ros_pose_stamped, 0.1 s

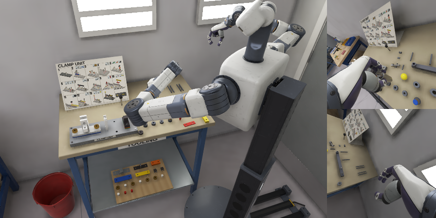R 449 -401 385, 0 -1 -100, 99 17 0, 36, tips 15 21 124, 24 72 125, 6 72 125, -10 40 66, -22 39 59. L 520 67 201, 0 0 -100, -94 -35 -1, 12, tips 15 -33 124, 24 -62 125, 6 -58 124, -10 -43 56, -22 -42 51. Base. Camera -261 879 1015, 51 -58 -63, -74 -67 2
right_pose: {position: {x: 0.4495, y: -0.4006, z: 0.3852}, orientation: {x: 0.644, y: 0.765, z: -0.002, w: 0.003}}
right_gripper: {position: 0.0356}
right_thumb: {thumb_x: 0.0147, thumb_y: 0.0215, thumb_z: 0.1244}
right_index: {index_x: 0.0238, index_y: 0.0721, index_z: 0.1252}
right_middle: {middle_x: 0.0065, middle_y: 0.0721, middle_z: 0.1254}
right_ring: {ring_x: -0.0099, ring_y: 0.0404, ring_z: 0.0658}
right_little: {little_x: -0.0216, little_y: 0.0389, little_z: 0.0593}
left_pose: {position: {x: 0.5197, y: 0.0668, z: 0.2009}, orientation: {x: -0.823, y: 0.568, z: -0.001, w: 0.003}}
left_gripper: {position: 0.0123}
left_thumb: {thumb_x: 0.0150, thumb_y: -0.0328, thumb_z: 0.1237}
left_index: {index_x: 0.0243, index_y: -0.0619, index_z: 0.1255}
left_middle: {middle_x: 0.0055, middle_y: -0.0583, middle_z: 0.1243}
left_ring: {ring_x: -0.0101, ring_y: -0.0432, ring_z: 0.0556}
left_little: {little_x: -0.0218, little_y: -0.0416, little_z: 0.0509}
base: {forward: 0.0000, left: 0.0000, turn_left: 0.000}

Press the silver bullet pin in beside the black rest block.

right_pose: {position: {x: 0.4495, y: -0.4008, z: 0.3856}, orientation: {x: 0.644, y: 0.765, z: -0.002, w: 0.003}}
right_gripper: {position: 0.0357}
right_thumb: {thumb_x: 0.0148, thumb_y: 0.0207, thumb_z: 0.1244}
right_middle: {middle_x: 0.0065, middle_y: 0.0720, middle_z: 0.1254}
right_little: {little_x: -0.0213, little_y: 0.0388, little_z: 0.0593}
left_pose: {position: {x: 0.5358, y: 0.1182, z: 0.2019}, orientation: {x: -0.863, y: 0.506, z: -0.001, w: 0.007}}
left_gripper: {position: 0.0000}
left_thumb: {thumb_x: 0.0179, thumb_y: -0.0535, thumb_z: 0.1157}
left_index: {index_x: 0.0220, index_y: -0.0479, index_z: 0.1203}
left_middle: {middle_x: 0.0054, middle_y: -0.0516, middle_z: 0.1210}
left_ring: {ring_x: -0.0103, ring_y: -0.0435, ring_z: 0.0553}
left_little: {little_x: -0.0211, little_y: -0.0407, little_z: 0.0516}
base: {forward: 0.0000, left: 0.0001, turn_left: 0.000}
